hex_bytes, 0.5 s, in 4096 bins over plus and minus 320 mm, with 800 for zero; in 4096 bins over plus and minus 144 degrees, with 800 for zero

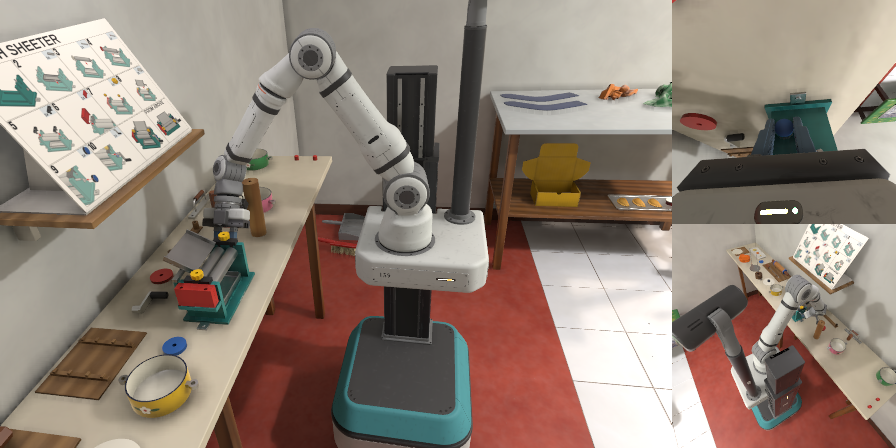R -331 664 989, -10 81 -57, 99 0 -17, 26. Base. Camera 713, -3 51 86, 100 6 0

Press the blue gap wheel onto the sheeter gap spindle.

7DE80081C800800800DC4800800800
